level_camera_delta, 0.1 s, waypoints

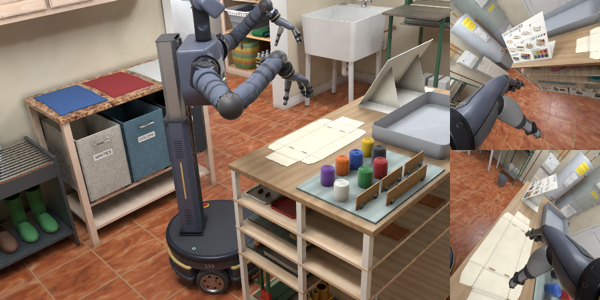R 229 749 1896, 0 100 0, 78 0 62, 96, tips 15 -12 123, 21 106 124, 4 106 125, -13 107 122, -28 104 102. L 267 677 2498, 0 100 0, -99 0 10, 96, tips 15 12 123, 21 -106 124, 4 -106 125, -13 -107 122, -28 -104 102. Base. Camera 973, -4 45 89, 100 9 0

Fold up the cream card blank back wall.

R501501498501500500500t500500500i500500500m500500500r500500500l500500500 L502500498500500500500 B509499425
